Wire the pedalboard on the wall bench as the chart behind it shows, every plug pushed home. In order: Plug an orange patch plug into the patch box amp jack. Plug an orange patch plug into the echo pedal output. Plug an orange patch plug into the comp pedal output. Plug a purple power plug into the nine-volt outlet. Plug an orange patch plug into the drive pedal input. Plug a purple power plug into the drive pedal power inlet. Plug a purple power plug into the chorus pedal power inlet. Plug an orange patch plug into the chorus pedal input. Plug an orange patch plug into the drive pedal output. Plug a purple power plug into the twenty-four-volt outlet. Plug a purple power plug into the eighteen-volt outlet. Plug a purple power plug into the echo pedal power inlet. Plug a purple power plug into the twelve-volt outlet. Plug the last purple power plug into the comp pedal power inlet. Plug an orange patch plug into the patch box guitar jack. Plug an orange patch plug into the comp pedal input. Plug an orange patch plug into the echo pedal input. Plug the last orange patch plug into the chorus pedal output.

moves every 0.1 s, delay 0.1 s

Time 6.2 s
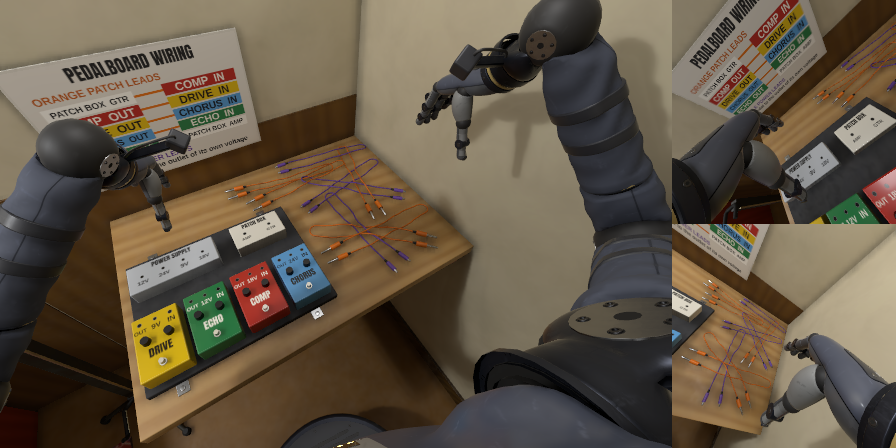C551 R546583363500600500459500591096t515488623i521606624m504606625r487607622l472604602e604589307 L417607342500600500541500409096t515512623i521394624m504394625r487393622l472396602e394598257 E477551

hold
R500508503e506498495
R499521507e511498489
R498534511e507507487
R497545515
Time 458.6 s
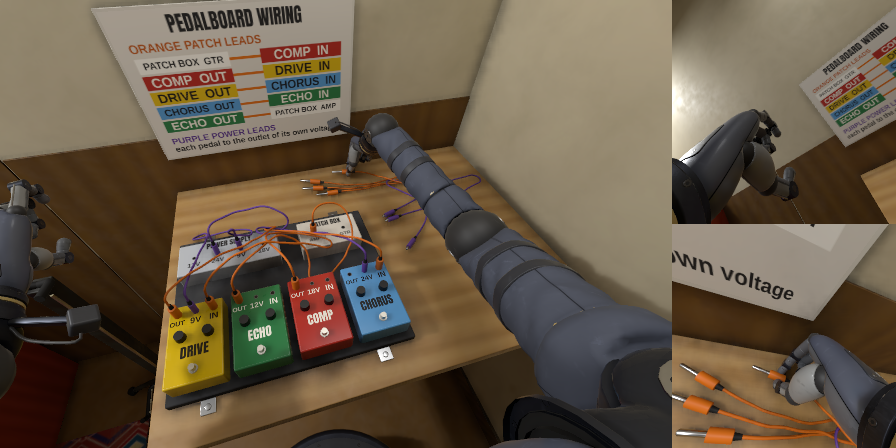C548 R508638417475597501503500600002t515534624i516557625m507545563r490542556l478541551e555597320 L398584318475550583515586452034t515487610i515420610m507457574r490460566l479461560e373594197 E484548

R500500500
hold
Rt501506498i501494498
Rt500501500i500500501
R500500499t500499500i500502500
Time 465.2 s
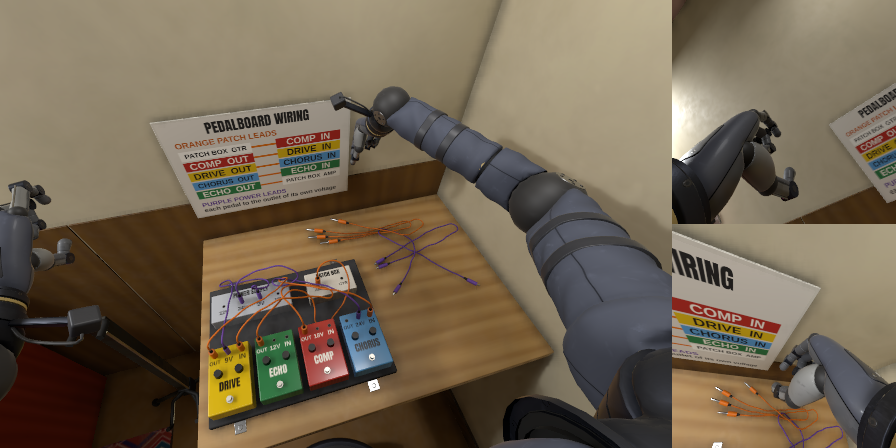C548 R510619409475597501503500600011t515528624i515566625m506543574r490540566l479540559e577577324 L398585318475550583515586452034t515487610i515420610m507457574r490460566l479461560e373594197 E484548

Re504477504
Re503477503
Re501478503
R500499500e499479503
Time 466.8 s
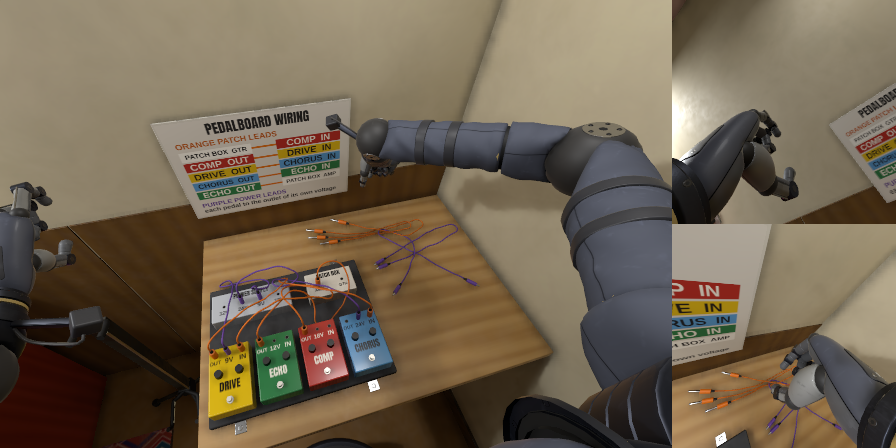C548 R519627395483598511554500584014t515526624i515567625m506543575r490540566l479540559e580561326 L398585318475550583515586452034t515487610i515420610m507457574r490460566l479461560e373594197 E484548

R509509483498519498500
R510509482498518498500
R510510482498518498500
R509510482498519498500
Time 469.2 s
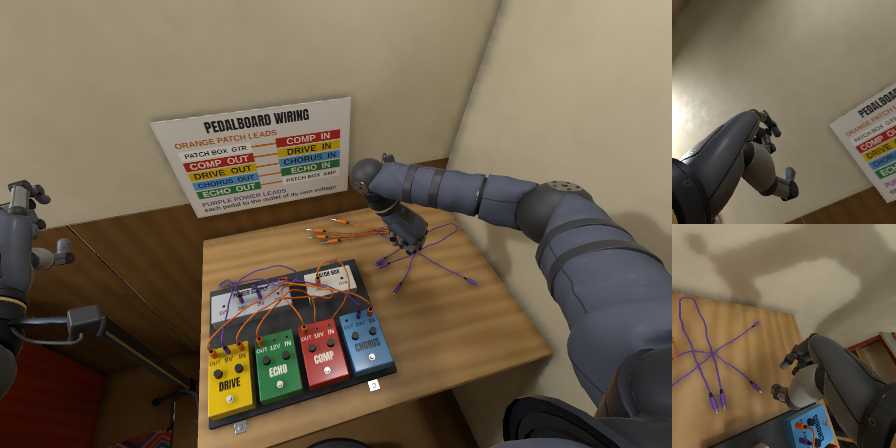C548 R541648358501600503593500463014t515526624i515567625m506543575r490540566l479540559e579583322 L398584318475550583515586452034t515487610i515420610m507457574r490460566l479461560e373594197 E484548

R502515498498498501500
R503523496497498501500
R503527496496497501500
R502529496496497501500
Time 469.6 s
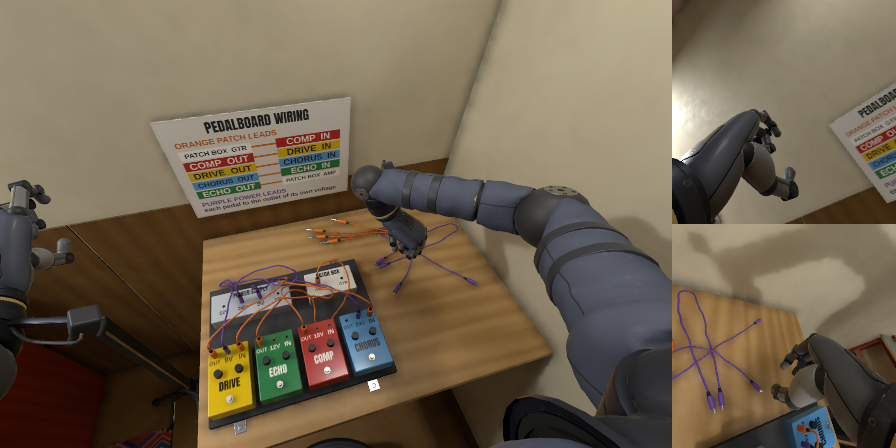C548 R542654357500600500594500465014t515526624i515567625m506543575r490540566l479540559e578585321 L398584318475550583515586452034t515487610i515420610m507457574r490460566l479461560e373594197 E484548

R503529495496497501500
R503528495496496501500
R503527496497496502500
R502523497497498502500
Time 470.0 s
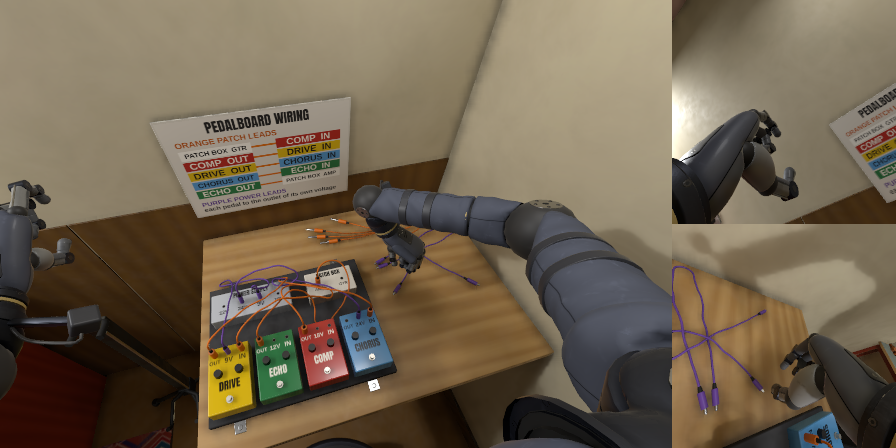C548 R543668355498600493596500471014t515526624i515567625m506543575r490540566l479540559e576592319 L398584318475550583515586452034t515487610i515420610m507457574r490460566l479461560e373594197 E484548

R502516498498499501500
R501508498499499500500
hold
hold
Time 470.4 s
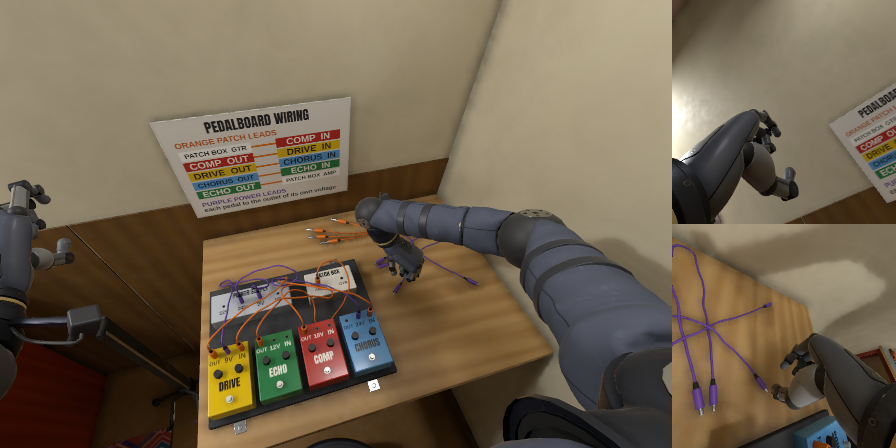C548 R544674354497599490596500473014t515526624i515567625m506543575r490540566l479540559e575594318 L398584318475550583515586452034t515487610i515420610m507457574r490460566l479461560e373594197 E484548

hold
hold
R500506500
R500513500e495502500
R500519499
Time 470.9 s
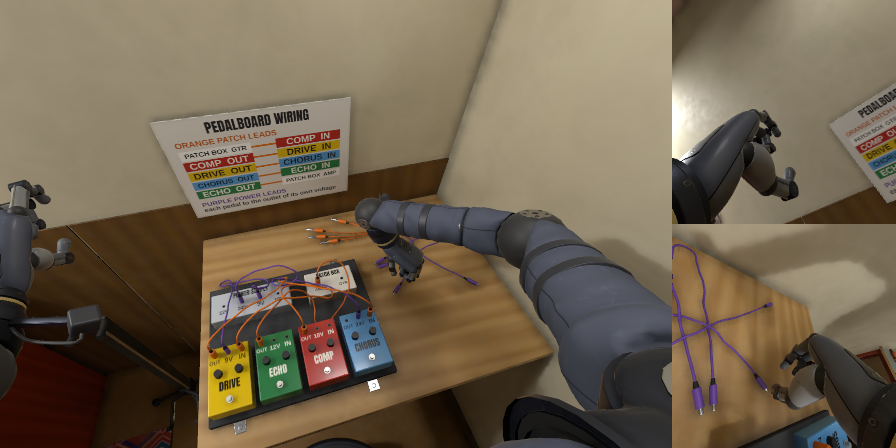C548 R543675354497599490596500473014t515526624i515567625m506543575r490540566l479540559e574595318 L398584318475550583515587452034t515487610i515420610m507457574r490460566l479461560e373594197 E484548

R500521500
R500524499
R500523499
R500518500
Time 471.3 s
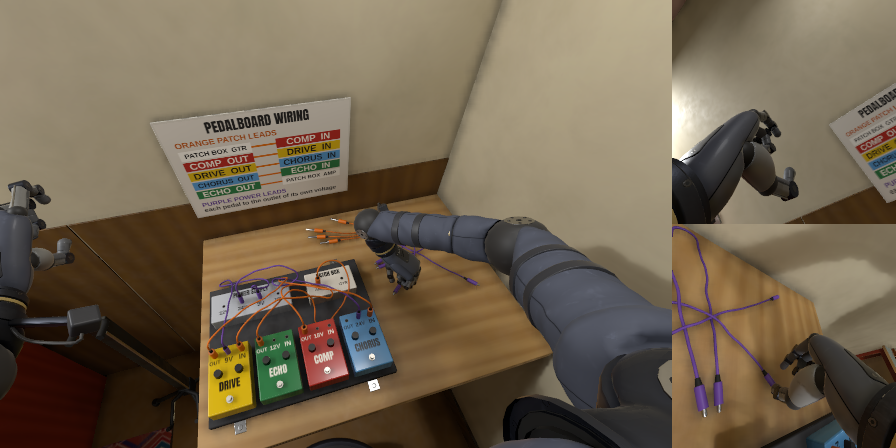C548 R544686353497599490596500473014t515526624i515567625m506543575r490540566l479540559e569599317 L398584318475550583515586452034t515487610i515420610m507457574r490460566l479461560e373594197 E484548

R500513500
R500507500
hold
hold
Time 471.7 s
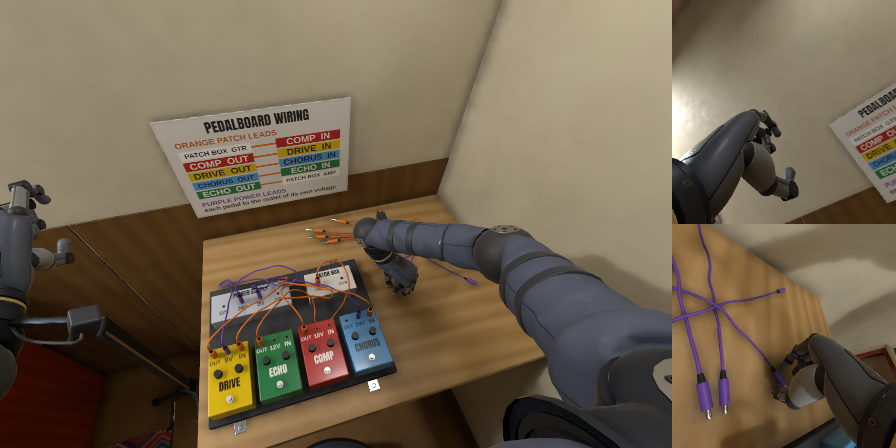C548 R543690353497599490596500473014t515526624i515567625m506543575r490540566l479540559e567601317 L398584318475550583515586452034t515487610i515420610m507457574r490460566l479461560e373594197 E484548

hold
Rt500504500i500496500
hold
Rt500504500i500496500
Rt500504500i500495500
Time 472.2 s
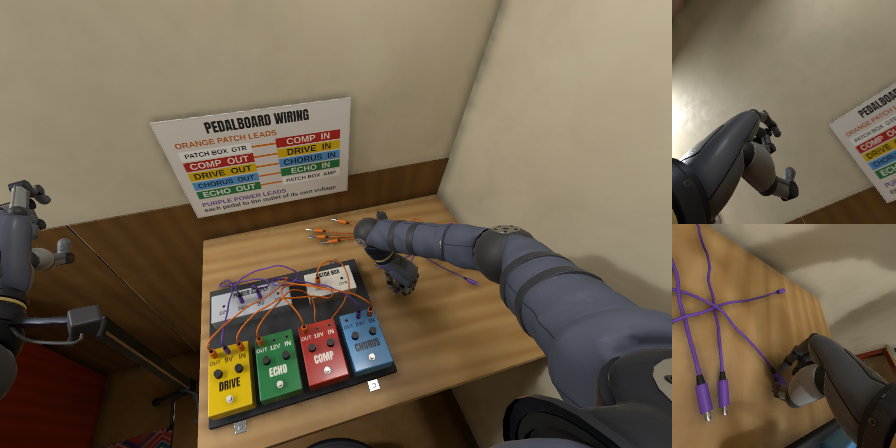C548 R544690353498599490596500473009t515530624i515564625m506543574r490540566l479540559e567601317 L398584318475550583515587452034t515487610i515420610m507457574r490460566l479461560e373594197 E484548

Ri500495500
Rt500503500i501494500
Rt500503500i501494500
Rt500503500i501494500
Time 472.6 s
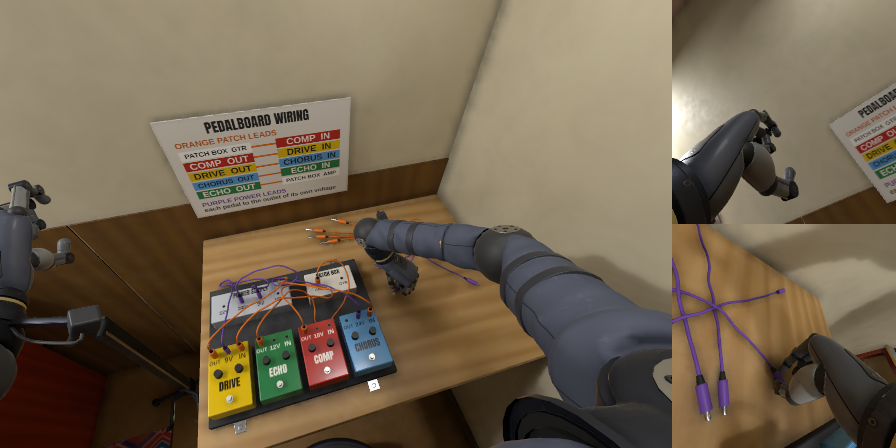C548 R544690353498599490596500473004t515533624i516560626m506543574r490540566l479540559e567601317 L398584318475550583515587452034t515487610i515420610m507457574r490460566l479461560e373594197 E484548

Rt500503500i501493499
Ri500496499
Rt500504499i501494498m500500499
Rt500508497i501491496m500500497r500501498l500500498
